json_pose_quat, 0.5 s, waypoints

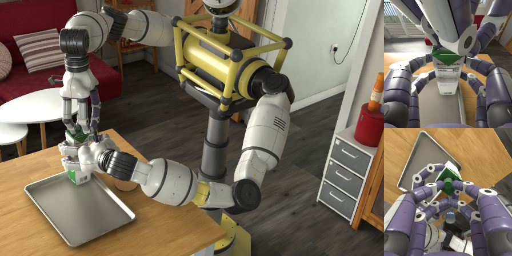R 795 128 1162, -3 8 -100, -74 -67 -3, 20, tips 30 -22 234, 29 24 233, -29 11 229, -29 -9 229. L 814 111 1064, 2 -94 -34, -100 -2 0, 61, tips 29 43 234, 29 -44 234, -29 -44 234, -29 44 234. Camera 1496 1603 2185, -54 -66 -53, -80 60 8
{"right": {"position": [0.795, 0.128, 1.162], "rotation": [0.028, -0.914, 0.404, 0.030], "gripper": 0.020, "thumb": [0.030, -0.022, 0.234], "index": [0.029, 0.024, 0.233], "middle": [-0.029, 0.011, 0.229], "ring": [-0.029, -0.009, 0.229]}, "left": {"position": [0.814, 0.111, 1.064], "rotation": [0.401, 0.585, -0.573, 0.410], "gripper": 0.061, "thumb": [0.029, 0.043, 0.234], "index": [0.029, -0.044, 0.234], "middle": [-0.029, -0.044, 0.234], "ring": [-0.029, 0.044, 0.234]}}

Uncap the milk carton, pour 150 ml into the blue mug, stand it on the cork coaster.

{"right": {"position": [0.787, 0.105, 1.161], "rotation": [0.002, -0.998, -0.056, 0.029], "gripper": 0.006, "thumb": [0.029, -0.002, 0.226], "index": [0.030, -0.005, 0.221], "middle": [-0.029, -0.004, 0.222], "ring": [-0.029, 0.005, 0.223]}, "left": {"position": [0.813, 0.111, 1.064], "gripper": 0.047, "thumb": [0.029, 0.022, 0.228], "index": [0.029, -0.014, 0.225], "middle": [-0.029, -0.015, 0.225], "ring": [-0.029, 0.014, 0.225]}}
